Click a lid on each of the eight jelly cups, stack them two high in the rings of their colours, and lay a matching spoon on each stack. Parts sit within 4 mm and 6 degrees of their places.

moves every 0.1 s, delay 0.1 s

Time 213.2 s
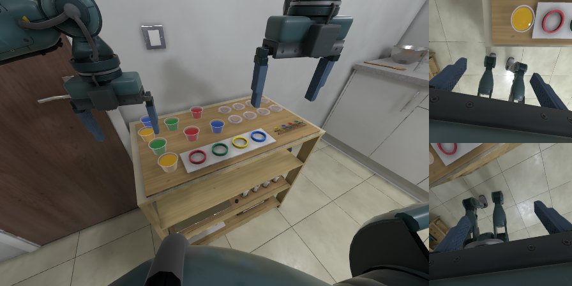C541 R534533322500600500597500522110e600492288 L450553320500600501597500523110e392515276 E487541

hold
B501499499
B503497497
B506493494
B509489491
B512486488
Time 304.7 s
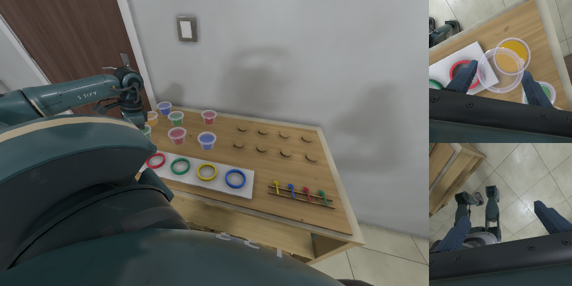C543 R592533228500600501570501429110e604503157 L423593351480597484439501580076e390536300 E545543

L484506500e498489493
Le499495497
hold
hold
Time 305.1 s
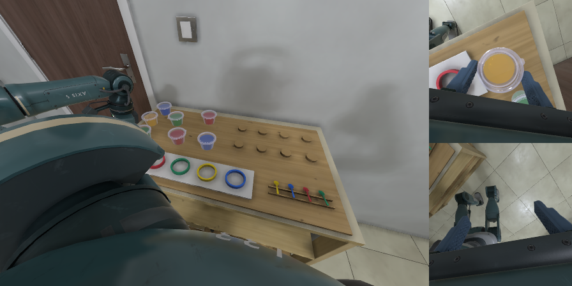C543 R592533228500600501570501429110e604503157 L419595351480597484439500579076e389532298 E545543

hold
L501508501
L501516501
L501515501
L501511500
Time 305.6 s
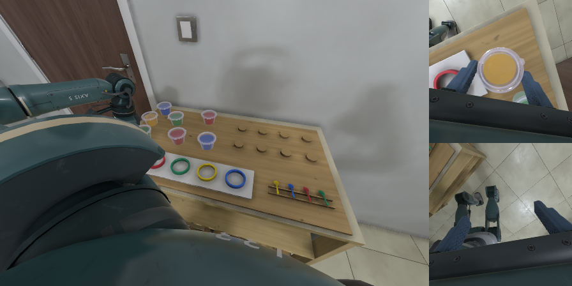C543 R592533228500600501570501429110e604503157 L419599352479596484439500579076e390532299 E545543

hold
L500501500
hold
hold
L500501500501500500507
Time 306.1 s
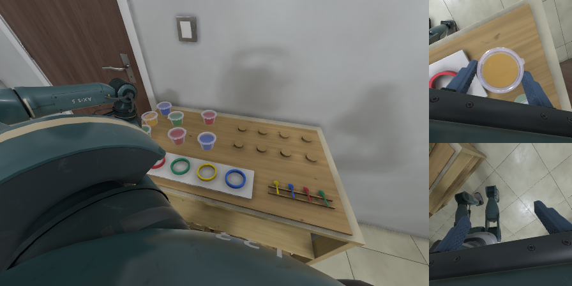C543 R592533228500600501570501429110e604503157 L419601352479597484439500579076e390532300 E545543

hold
hold
hold
L499496500
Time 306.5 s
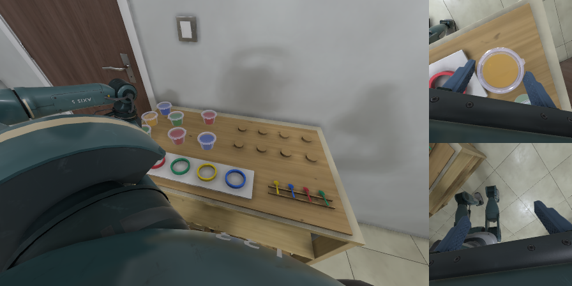C543 R592533228500600501570501429110e604503157 L419601352479597485439500579083e390532299 E545543

L498489499
L498488498
L499494498
hold
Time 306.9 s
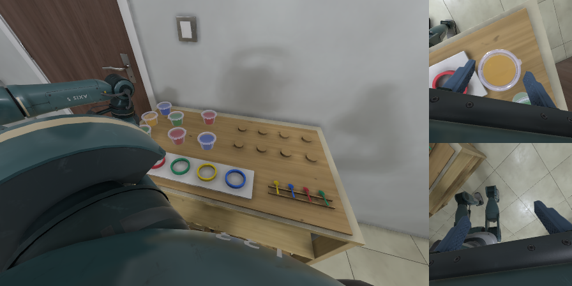C543 R592533228500600501570501429110e604503158 L419597351479597485439499579083e389532298 E545543

hold
L500500500499500500475
hold
hold
hold
